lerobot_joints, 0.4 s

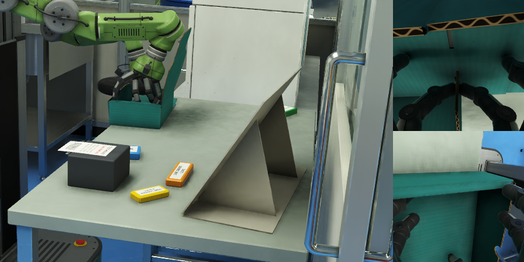R joints -18 -14 73 34 116 154 -55, 399 -93 869, -35 -11 -93, -92 -13 36, 98, tips 18 -56 146, 18 58 147, -18 58 147, -18 -58 147. L joints -18 -32 30 105 143 101 76, 394 118 822, 33 -1 -94, 2 100 0, 103, tips 18 56 146, 18 -63 145, -18 -7 142, -18 8 143. Torso joints 754. Base. Camera 932 -1877 1342, -18 94 -29, 98 20 6
{"right_j1.pos": -17.8, "right_j2.pos": -13.6, "right_j3.pos": 72.6, "right_j4.pos": 34.3, "right_j5.pos": 115.6, "right_j6.pos": 153.6, "right_j7.pos": -55.5, "right_grip.pos": 78, "right_thumb_x.pos": 18.3, "right_thumb_y.pos": -56.2, "right_thumb_z.pos": 146.3, "right_index_x.pos": 18.4, "right_index_y.pos": 57.6, "right_index_z.pos": 146.7, "right_middle_x.pos": -18.4, "right_middle_y.pos": 57.6, "right_middle_z.pos": 147.0, "right_ring_x.pos": -18.4, "right_ring_y.pos": -58.3, "right_ring_z.pos": 146.8, "left_j1.pos": -18.4, "left_j2.pos": -32.5, "left_j3.pos": 29.9, "left_j4.pos": 104.7, "left_j5.pos": 143.3, "left_j6.pos": 100.6, "left_j7.pos": 75.6, "left_grip.pos": 82, "left_thumb_x.pos": 17.9, "left_thumb_y.pos": 56.3, "left_thumb_z.pos": 145.9, "left_index_x.pos": 18.4, "left_index_y.pos": -62.8, "left_index_z.pos": 144.5, "left_middle_x.pos": -18.4, "left_middle_y.pos": -7.4, "left_middle_z.pos": 142.4, "left_ring_x.pos": -18.4, "left_ring_y.pos": 7.5, "left_ring_z.pos": 143.0, "t1.pos": 753.9, "forward.pos": 0.0, "left.pos": 0.0, "turn_left.pos": 0.0}

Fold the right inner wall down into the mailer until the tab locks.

{"right_j1.pos": -17.7, "right_j2.pos": -12.1, "right_j3.pos": 69.0, "right_j4.pos": 33.6, "right_j5.pos": 121.2, "right_j6.pos": 146.6, "right_j7.pos": -49.6, "right_grip.pos": 80, "right_thumb_x.pos": 18.3, "right_thumb_y.pos": -59.1, "right_thumb_z.pos": 146.3, "right_index_x.pos": 18.4, "right_index_y.pos": 57.9, "right_index_z.pos": 146.6, "right_middle_x.pos": -18.4, "right_middle_y.pos": 57.1, "right_middle_z.pos": 147.0, "right_ring_x.pos": -18.4, "right_ring_y.pos": -58.6, "right_ring_z.pos": 146.7, "left_j1.pos": -17.7, "left_j2.pos": -32.2, "left_j3.pos": 28.3, "left_j4.pos": 103.5, "left_j5.pos": 145.0, "left_j6.pos": 97.9, "left_j7.pos": 75.8, "left_grip.pos": 80, "left_thumb_x.pos": 18.4, "left_thumb_y.pos": 56.9, "left_thumb_z.pos": 146.5, "left_index_x.pos": 18.4, "left_index_y.pos": -59.3, "left_index_z.pos": 146.2, "left_middle_x.pos": -18.4, "left_middle_y.pos": -1.3, "left_middle_z.pos": 139.6, "left_ring_x.pos": -18.4, "left_ring_y.pos": 1.7, "left_ring_z.pos": 140.3, "t1.pos": 750.5, "forward.pos": 0.0, "left.pos": 0.0, "turn_left.pos": 0.0}
